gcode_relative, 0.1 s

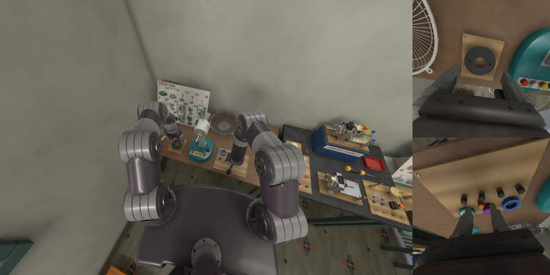R 417 -128 57, 42 -9 -90, 21 98 0, 39. L 497 282 80, -1 0 -100, -21 -98 1, 94. Base. Camera 13 10 901, 54 7 -84, 12 -99 0

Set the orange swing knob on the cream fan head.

T1 G91 G1 X1.9 Y-0.3 Z-8.7 A0.0 B0.1 C-0.5 S28.3
